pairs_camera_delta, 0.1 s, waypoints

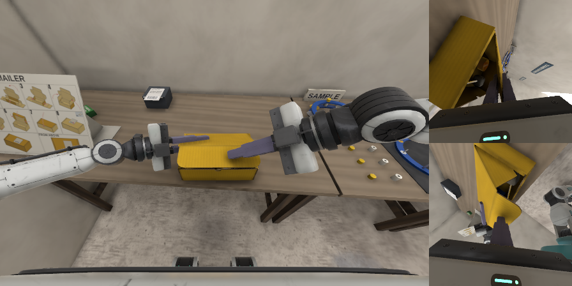R 50 29 368, -72 26 65, 13 96 -24, 0. L -32 -7 475, 88 -13 45, 0 -96 -27, 11. Base. Head 0 49. Camera 1252, 0 -66 -75

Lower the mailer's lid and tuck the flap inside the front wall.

R: position x=+0 y=+15 z=+24 rotation rx=-1.8 ry=+0.3 rz=+1.9 | L: position x=+0 y=-1 z=+0 rotation rx=-1.7 ry=-0.2 rz=-0.2 grip=-11 | base forward=+0 left=+0 turn_left=+0.0 | head pan=+0.2 tilt=-0.1
